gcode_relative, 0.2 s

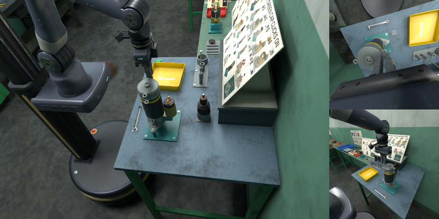R 463 -69 256, -2 -1 -100, -6 100 -1, 10. Base. Camera 705 -664 793, -22 61 -76, 97 17 -14

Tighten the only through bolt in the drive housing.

G91 G1 X0.0 Y0.0 Z0.0 A0.0 B0.1 C0.2 S0.1
